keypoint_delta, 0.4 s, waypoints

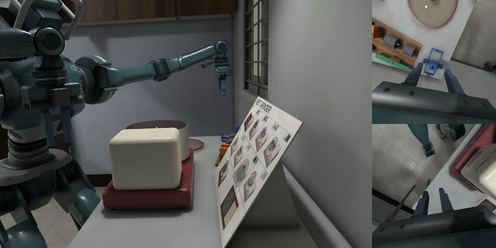R -292 150 625, 0 100 1, 68 -1 73, 26. L 165 141 1360, 0 100 -1, -4 1 100, 55. Base. Camera 379, -1 20 98, 100 5 0

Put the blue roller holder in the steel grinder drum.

R500499500 L503500506498500500506500500 B500500500
